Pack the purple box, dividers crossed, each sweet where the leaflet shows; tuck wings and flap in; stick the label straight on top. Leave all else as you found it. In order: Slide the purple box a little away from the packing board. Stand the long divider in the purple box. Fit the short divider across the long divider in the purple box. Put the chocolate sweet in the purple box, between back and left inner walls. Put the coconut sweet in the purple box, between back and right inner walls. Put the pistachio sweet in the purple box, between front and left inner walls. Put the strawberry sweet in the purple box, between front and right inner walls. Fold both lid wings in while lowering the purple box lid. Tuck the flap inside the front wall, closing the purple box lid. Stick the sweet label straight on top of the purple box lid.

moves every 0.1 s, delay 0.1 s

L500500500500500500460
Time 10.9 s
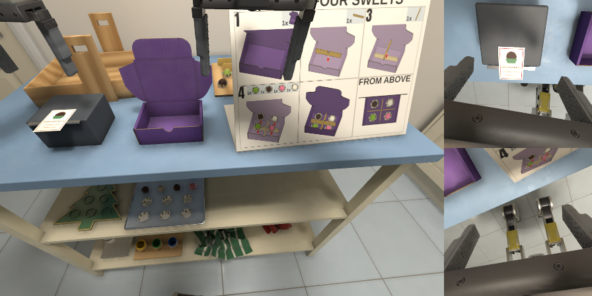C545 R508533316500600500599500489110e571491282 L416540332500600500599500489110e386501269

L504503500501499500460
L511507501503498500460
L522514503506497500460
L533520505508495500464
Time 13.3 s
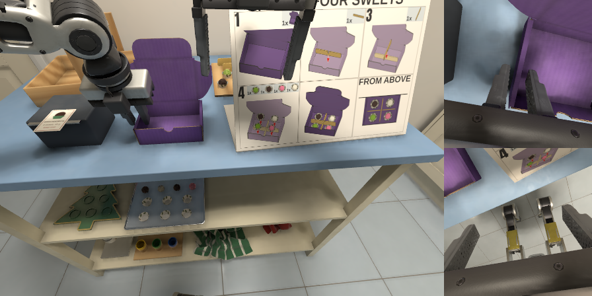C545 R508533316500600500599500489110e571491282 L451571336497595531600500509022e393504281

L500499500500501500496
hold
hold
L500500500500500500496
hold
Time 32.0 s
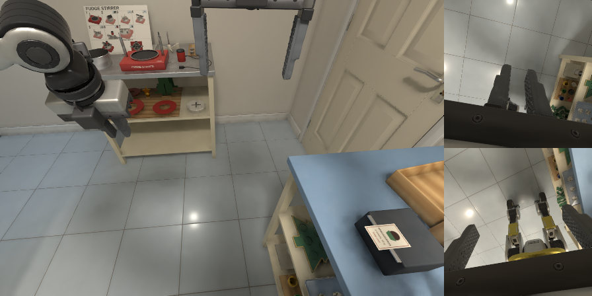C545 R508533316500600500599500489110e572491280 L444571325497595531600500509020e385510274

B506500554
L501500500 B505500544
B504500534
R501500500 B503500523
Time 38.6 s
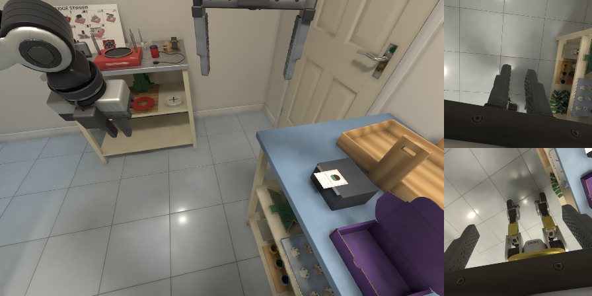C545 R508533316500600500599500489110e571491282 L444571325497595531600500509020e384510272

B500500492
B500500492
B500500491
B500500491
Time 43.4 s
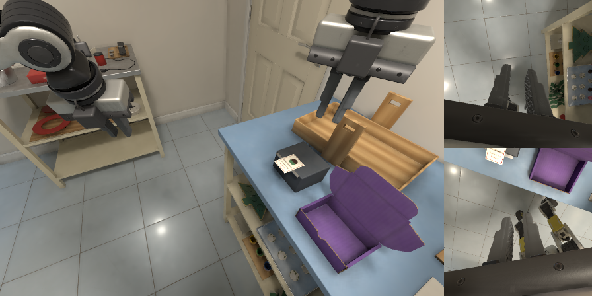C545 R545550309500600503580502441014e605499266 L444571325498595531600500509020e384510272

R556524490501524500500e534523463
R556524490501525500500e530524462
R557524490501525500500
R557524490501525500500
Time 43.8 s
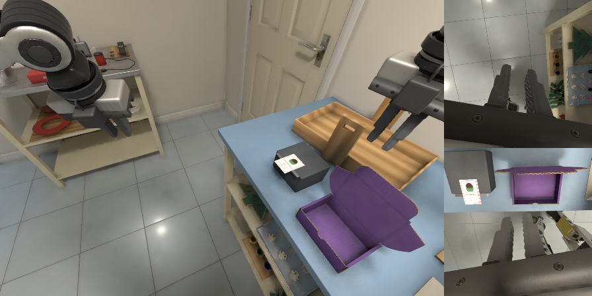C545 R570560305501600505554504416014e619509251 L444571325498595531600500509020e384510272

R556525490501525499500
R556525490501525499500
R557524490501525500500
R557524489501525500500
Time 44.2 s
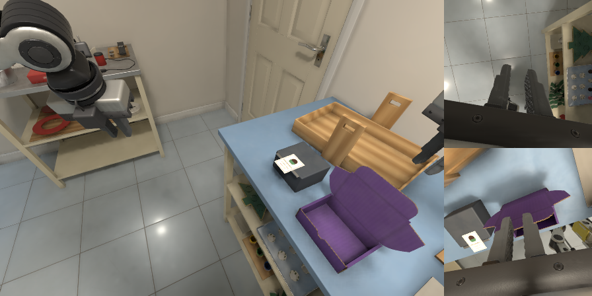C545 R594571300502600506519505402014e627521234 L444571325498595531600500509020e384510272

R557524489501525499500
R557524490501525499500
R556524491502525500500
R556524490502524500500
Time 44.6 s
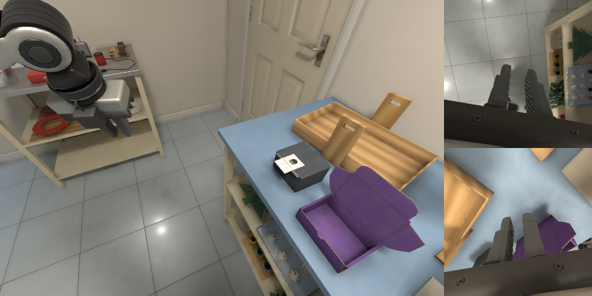C545 R621582295505600506477507403014e629531220 L444571325498595531600500509020e384510272

R557524490501524499500
R557524490501524499500
R556524490502524500500
R556524490502524500500
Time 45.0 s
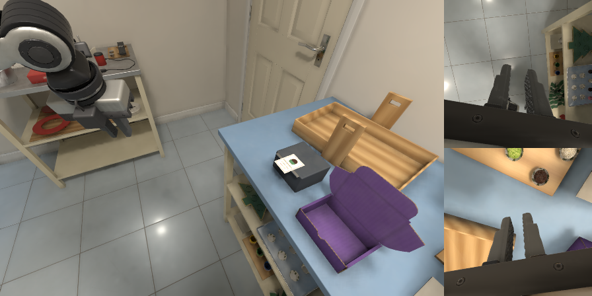C545 R646593291507600506444508417014e629533217 L444571325497595531600500509020e384510272

R557524491501524500500
R556524491501523499500
R553523492502521499500
R548521493502519499500
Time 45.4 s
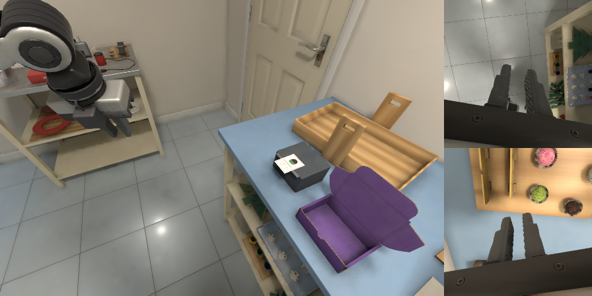C545 R667602286508600504421509439014e629532222 L444571325497595531600500509020e384510272

R537515496501514499500
R524509498501509499500
R511504501
R503501502501501500500
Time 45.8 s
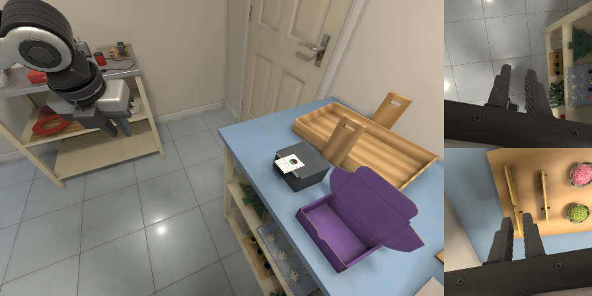C545 R683609283509599504410510458014e628533233 L444571325497595531600500509020e384510272

R500500502
hold
R500501500
R500508500
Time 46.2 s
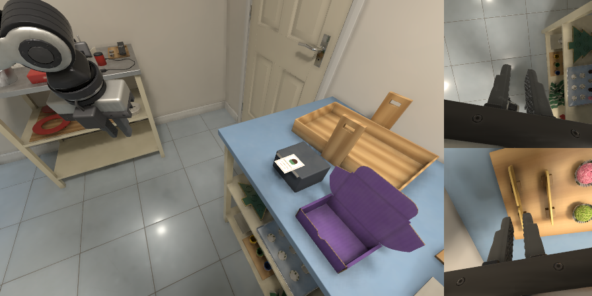C545 R684609284509599505410510459014e628534235 L444571325497595531600500509020e384510272

R500515500
R500522500500501500500
R501525499
R501522500
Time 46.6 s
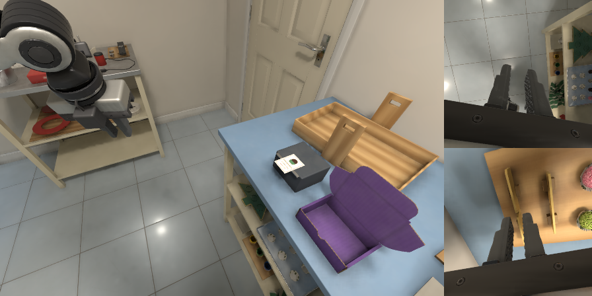C545 R684617283509599505409510459014e627536237 L444571325497595531600500509020e384510272

R502517501
R501509501
hold
hold
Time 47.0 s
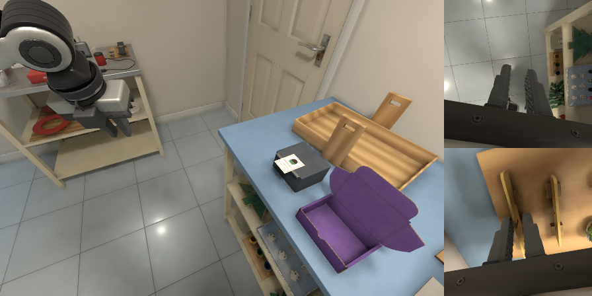C545 R685623284509599505409510459014e626540241 L444571325497595531600500509020e384510272

hold
hold
R500500500500500500496
hold
R500500500500500500497
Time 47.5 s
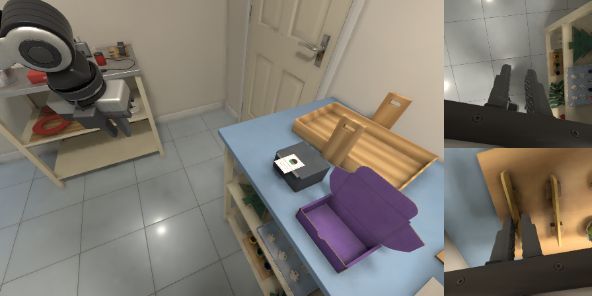C545 R685623284509599505409510459010e626540241 L444571325497595531600500509020e384510272

hold
R500500499499500500497
hold
R500500500500500500500
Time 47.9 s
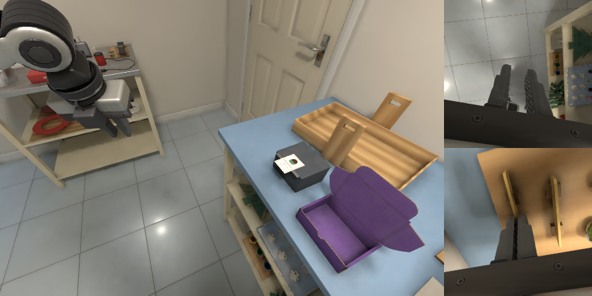C545 R685623284509599504409510459002e626540241 L444571325497595531600500509020e384510272

hold
hold
R499491500500500500505
R497480499
R488469499
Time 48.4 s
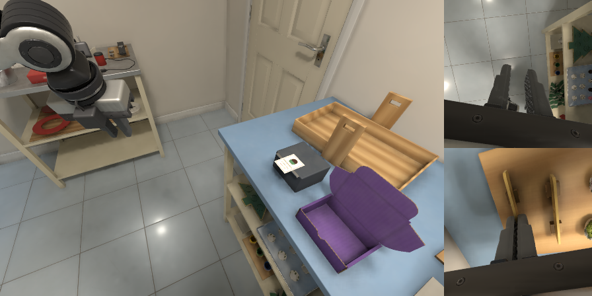C546 R684620283510599504409510459002e626539240 L444571325497595531600500509020e384510272

R477462499
R464461500500500501500
R454463501499500502500
R450465503
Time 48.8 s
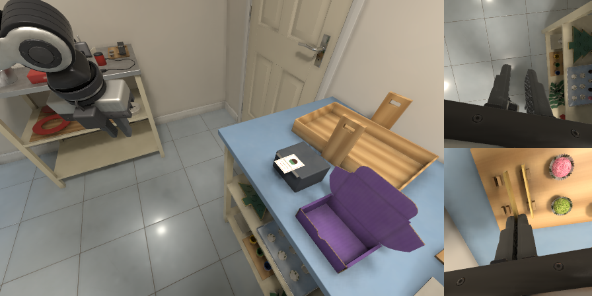C545 R673604283509599505409510459002e629532225 L444571325497595531600500509020e384510272

R449466503499500502500
R447468502499500502500
R447469502499500502500
R446469502499500502500
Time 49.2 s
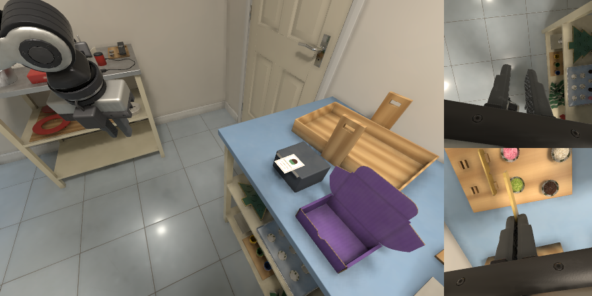C545 R651590285508600504409509459002e629533213 L444571325497595531600500509020e384510272

R445471502498500503500
R444473501498500503500
R443474502498500503500
R442477501
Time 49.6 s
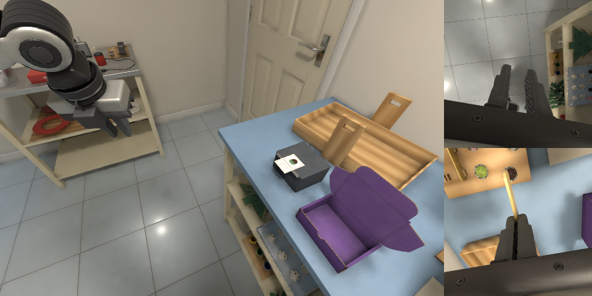C545 R628577285506600503409507460002e628533212 L444571325497595531600500509020e384510272

R440481501499499503500
R439487501498499503500
R438493502498500503500
R438503503498500503500e499487530
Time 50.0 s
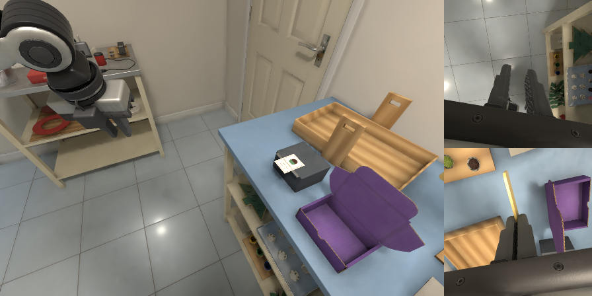C545 R603570286504600502409505459002e629531219 L444571325497595531600500509020e384510272

R440514503498500503500e498486532
R446527504499500503500
R452539506499500503500
R462549507
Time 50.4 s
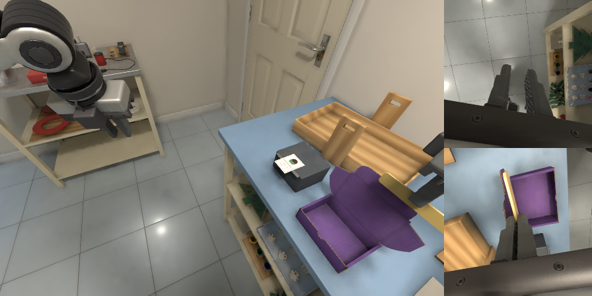C545 R580577287502600501409502460002e628526232 L444571325497595531600500509020e384510272

R471554508
R478554508e491509531
R483550508e491509528
R488539506
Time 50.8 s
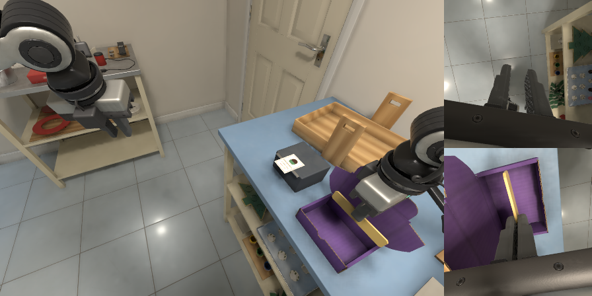C545 R568599291501600500409501459002e625528247 L444571325497595531600500509020e384510272

R492527503
R496514501
hold
R500501500
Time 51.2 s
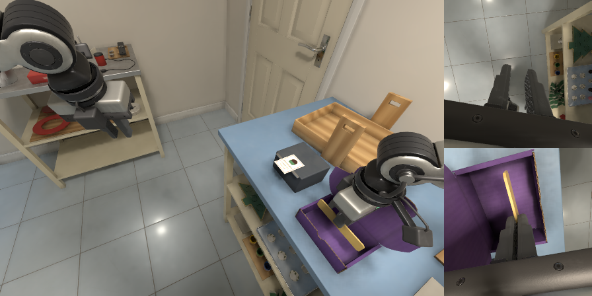C545 R566609292500600500409500459002e622531253 L444571325497595531600500509020e384510272

hold
R500502500
R503508501
R507515502
R508521503
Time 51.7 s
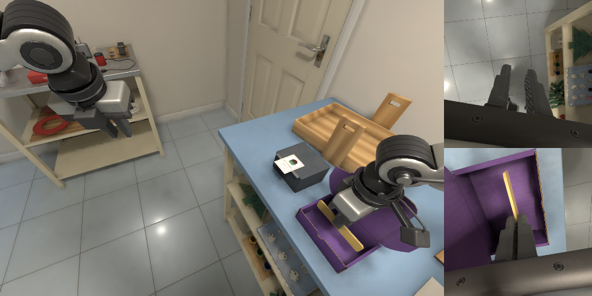C545 R567611293500600500409500459002e622532253 L444571325497595531600500509020e384510272

R506525502
R503524501
R501521500
R500515500
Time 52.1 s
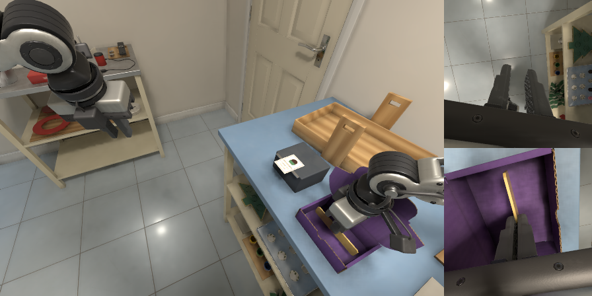C545 R569621293500600500409500459002e622536254 L444571325497595531600500509020e384510272

R500509500
hold
R500501500
hold
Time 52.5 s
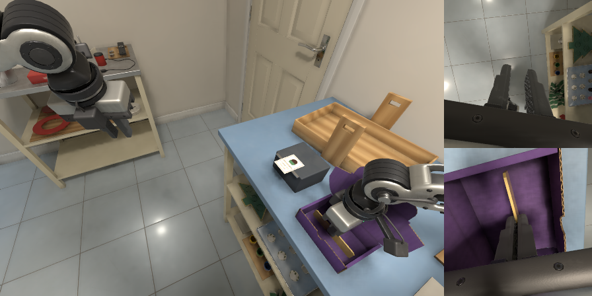C545 R569625293500600500409500459002e621538255 L444571325497595531600500509020e384510272

hold
hold
R500500500500500500510
R500500500500500500509
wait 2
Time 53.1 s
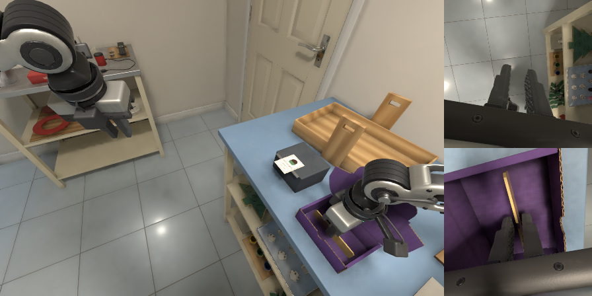C545 R569625293500600500409500459011e621538255 L444571325497595531600500509020e384510272

R500495500
R500486500
R498474499
R494462496e504483495
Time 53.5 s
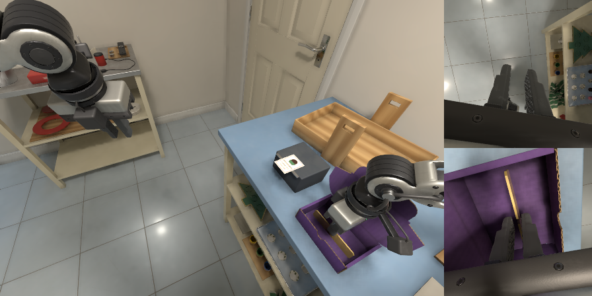C545 R569621293500600500409500459011e621537254 L444571325497595531600500509020e384510272

R495451493
R503443490
R513441488
R520443488
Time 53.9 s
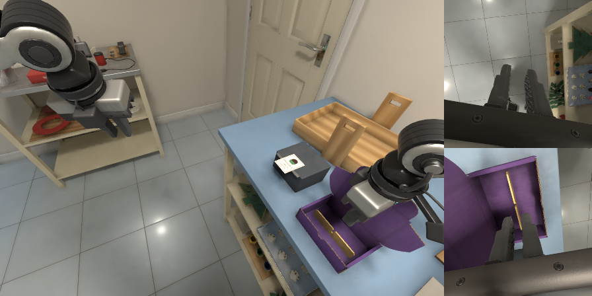C545 R569598290500600501409500459011e624529249 L444571325497595531600500509020e384510272

R529448489
R540456489
R551468490
R558483492
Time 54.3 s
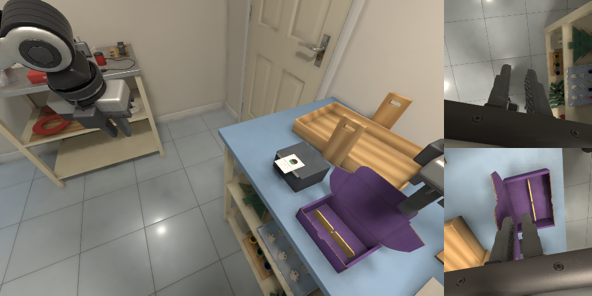C545 R583577285500600501409500459011e628527232 L444571325498595531600500509020e384510272

R562497495
R563507496
R563515497
R561522498
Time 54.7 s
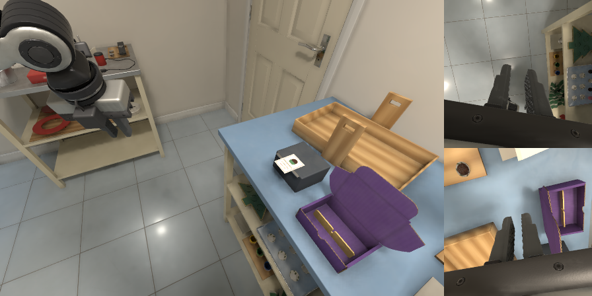C545 R608577283499600500409500459011e629532216 L444571325498595531600500509020e384510272

R560527499
R559529499e499505495
R558531499
R557533499
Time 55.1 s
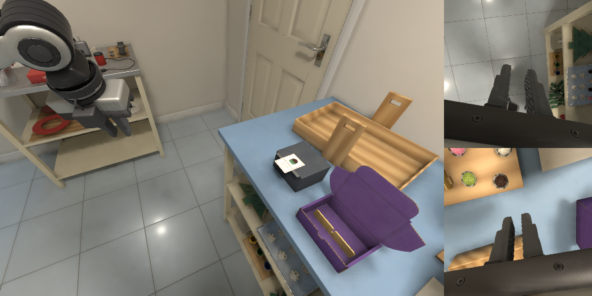C545 R633587283499600500409499459011e628533211 L444570325498595531600500509020e384510272

R556535500
R555536499
R553536499e502496526
R550535499500499499500e501496531
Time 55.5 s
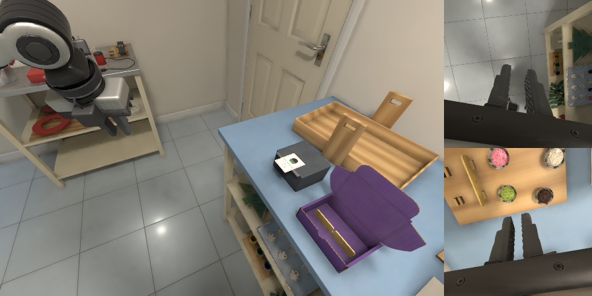C545 R656601282499600500409499459011e629533216 L444570325497595531600500509020e384510272

R542529499e500498532
R531521499e499501526
R519512499e500501517
R508505500
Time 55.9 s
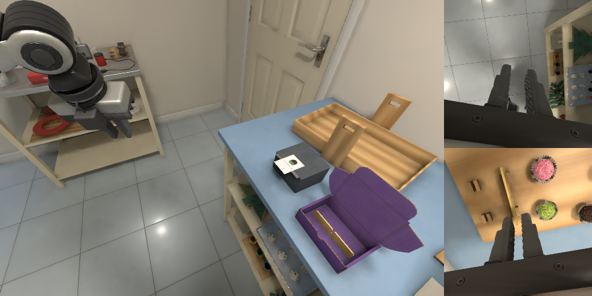C545 R671613282499600500409499459011e629533229 L444571325497595531600500509020e384510272

hold
hold
hold
hold
R501510499500501500503
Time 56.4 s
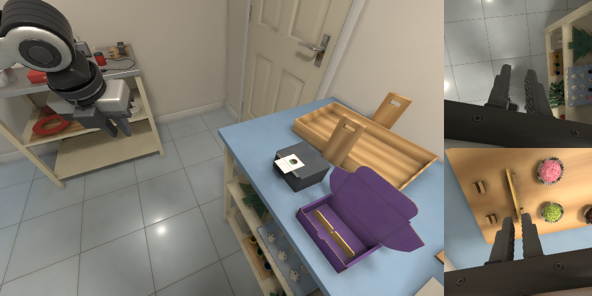C545 R672613282500600500409500459011e629533231 L444571325497595531600500509020e384510272

R500519499
R500522500
R500519500
R501511500
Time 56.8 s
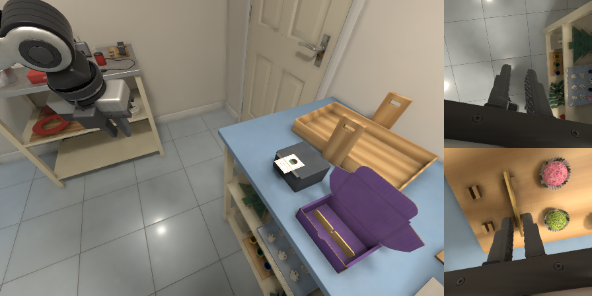C545 R672621282500600500409500459014e628535233 L444571325497595531600500509020e384510272

hold
R500500500
hold
R500500500500500500495
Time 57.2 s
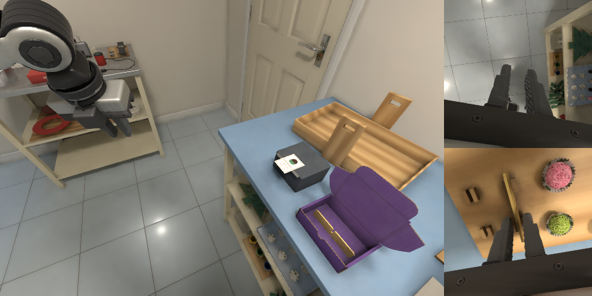C545 R672623282500600500409500459014e628536235 L444571325497595531600500509020e384510272

hold
R500500500500500500497
hold
R500500500500500500497
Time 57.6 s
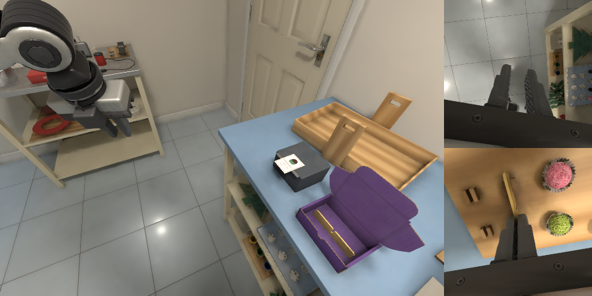C545 R672623282500600500409500459003e628536235 L444571325497595531600500509020e384510272

R500500500
hold
R500500500500500500505
hold
hold
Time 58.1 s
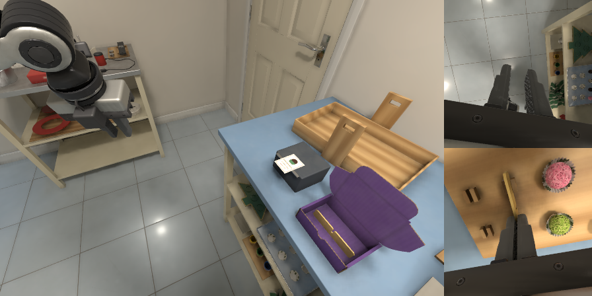C545 R672623282500600500409500459002e628536235 L444571325497595531600500509020e384510272

hold
hold
R500490500
R498478500500499500500
R489466499500496500500
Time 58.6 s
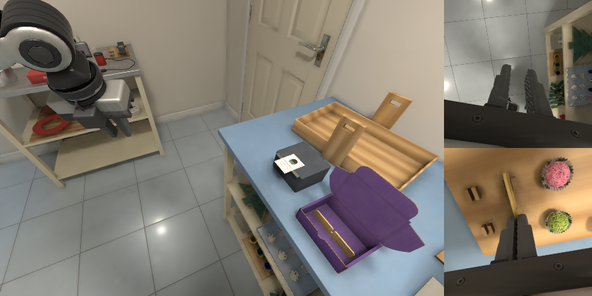C545 R672620282500600500409500459002e628535234 L444571325497595531600500509020e384510272

R479459499500493500500
R466457499500488500500
R456459499499485500500
R450462498499484500500
